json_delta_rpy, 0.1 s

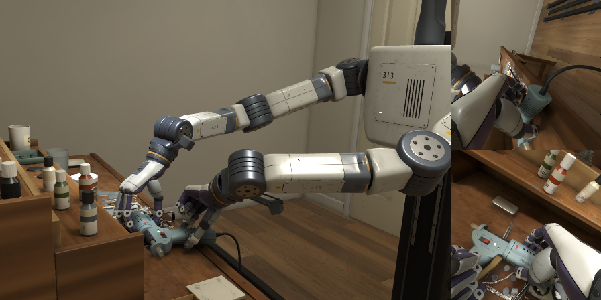R 775 -151 790, -5 20 -98, 100 3 -5, 38, tips 15 21 124, 20 75 126, 4 74 125, -13 73 122, -28 72 109. L 710 -66 784, 49 -24 -84, 33 94 -7, 46, tips 15 -5 124, 15 -89 125, 6 -43 74, -10 -40 65, -22 -40 58. Camera 1074 662 1145, -52 -83 -21, -85 52 4

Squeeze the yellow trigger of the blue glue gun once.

{"right": {"grip": 0.25, "thumb": {"thumb_x": 0.1, "thumb_y": -7.5, "thumb_z": 3.0}, "index": {"index_x": 0.6, "index_y": 4.7, "index_z": 1.0}, "middle": {"middle_x": -0.3, "middle_y": 2.0, "middle_z": 0.6}}, "left": {"position": {"x": 0.1, "y": 0.0, "z": 1.0}, "grip": 0.47}}
